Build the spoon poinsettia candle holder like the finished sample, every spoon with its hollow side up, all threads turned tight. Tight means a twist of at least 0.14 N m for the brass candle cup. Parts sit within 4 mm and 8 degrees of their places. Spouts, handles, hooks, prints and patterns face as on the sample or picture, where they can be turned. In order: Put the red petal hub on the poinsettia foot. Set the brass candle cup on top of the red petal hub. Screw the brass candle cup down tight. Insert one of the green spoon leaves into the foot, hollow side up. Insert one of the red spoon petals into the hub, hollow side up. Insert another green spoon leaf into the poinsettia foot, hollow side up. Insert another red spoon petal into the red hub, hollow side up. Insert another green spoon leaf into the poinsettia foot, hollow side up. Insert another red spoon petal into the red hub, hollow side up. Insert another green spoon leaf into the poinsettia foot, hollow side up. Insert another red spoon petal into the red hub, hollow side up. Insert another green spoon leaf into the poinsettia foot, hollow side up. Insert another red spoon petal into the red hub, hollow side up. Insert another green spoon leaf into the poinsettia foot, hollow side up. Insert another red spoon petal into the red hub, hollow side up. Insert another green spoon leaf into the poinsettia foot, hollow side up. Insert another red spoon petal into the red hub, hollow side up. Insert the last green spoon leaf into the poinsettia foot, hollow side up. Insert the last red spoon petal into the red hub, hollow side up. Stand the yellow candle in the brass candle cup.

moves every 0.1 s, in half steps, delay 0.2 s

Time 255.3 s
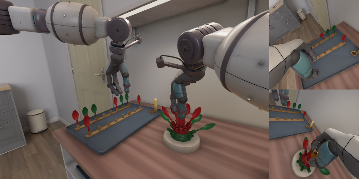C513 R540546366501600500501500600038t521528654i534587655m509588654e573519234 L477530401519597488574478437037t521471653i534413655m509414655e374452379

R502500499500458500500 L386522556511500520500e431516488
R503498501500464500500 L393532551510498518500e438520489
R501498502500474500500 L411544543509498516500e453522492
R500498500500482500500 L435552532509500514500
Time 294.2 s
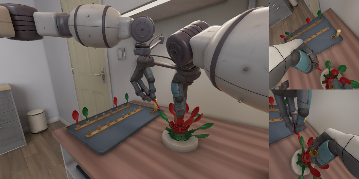C513 R540546366500600500534500594017t521539653i534577654m509576654e573517237 L516535383539589476568455443000t522449652i534435654m509436654e400458381

L507520496
Rt502518495
hold
hold
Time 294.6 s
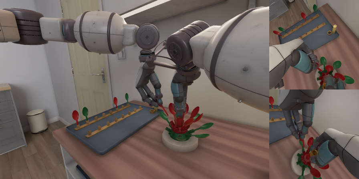C513 R540546366500600500534500594017t521539653i534577654m509576654e573517237 L521541382543587475567451443000t522449652i534435654m509436654e404462382

Rt502517495i498491497m499493497 L503506495498504501500
L505512490497508499500
Rt502516495 L508516491497510499500
L508516493498510501500
L508518491498506501500
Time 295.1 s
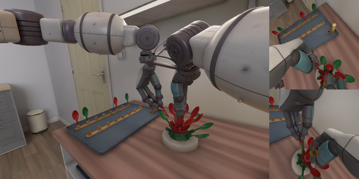C513 R540546366500600500534500594017t521539653i533577654m508576654e573517237 L521542381542587473565451442000t522449652i534435654m509436654e405463382

Rt502518495 L508516491
L506512494
L507506496
L506506492
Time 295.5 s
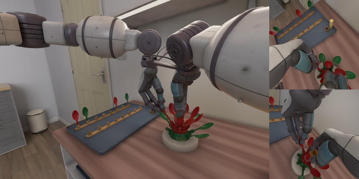C513 R540546366500600500534500594017t521539653i533577654m508576654e573517237 L523546379541586470562450440000t522449652i534435654m509436654e406465382

L505508490e506494498
L508508491500502500500
L512510492
R497500503 L509514495
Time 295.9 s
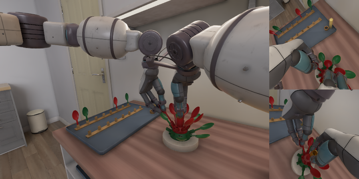C513 R540546366500600500534500594017t520539653i533577654m508576654e573516236 L524546378541586471562450440000t522449652i534435654m509436654e407465382

L509516495
Rt503517495 L506520494
L507522489
L508522487
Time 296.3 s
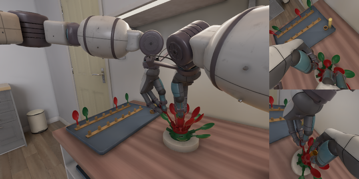C513 R540546365501600500534500594017t520539653i533577654m508576654e572516236 L525546378541586471562450439000t522449652i534436654m509437654e408465381

L512520484
L514522485
L517522486
R494500506 L515526489
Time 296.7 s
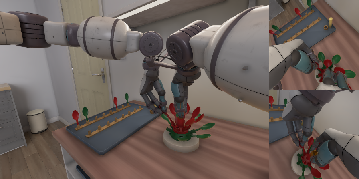C513 R540546365501600499534500594017t520539653i533576654m508576654e572516236 L525547377541586471562450439000t522448652i534435654m509437654e409465381

L513528487
hold
L513524489
hold
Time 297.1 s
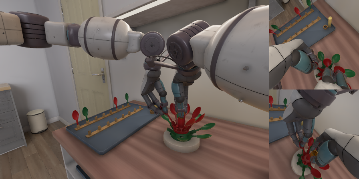C513 R541546365501600499534500594017t519538653i533576654m508576654e572516236 L525548377541587471562450439000t522448652i534435654m509437654e409465381

hold
L511524494
L510526499
hold
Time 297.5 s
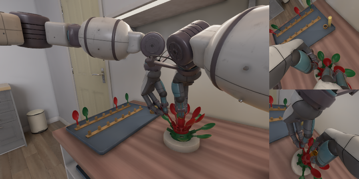C513 R541546365501600499534500594017t519538653i533576654m508576654e572516236 L526548376541587471562450439000t522448652i534435654m509437654e410466381

Rt505518494
L514520491
L514518491
Rt505520494i499491497m500492497 L512518492
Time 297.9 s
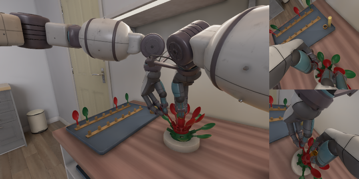C513 R541546365501600499534500594017t519538653i533576654m508576654e572516236 L526549377541586471562450439000t522448652i534435654m509437653e410466381

Rt505523493i499490496m500491496 L510520493
hold
Rt506523493
Rt506524492
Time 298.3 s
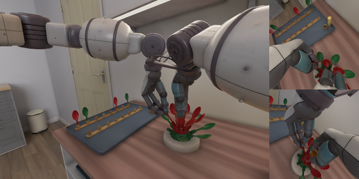C513 R541546365501600499534500594017t519538653i533576654m508576654e572516236 L526549378541586471562450439000t522448652i534435654m509437653e410466381

Rt506525492i498490497m500490496
R492498507t506526492i498489497
L508520493
hold
Rt506523492i499490496m501491496 L508520491
Rt506521494i499491497m501492497 L509518489
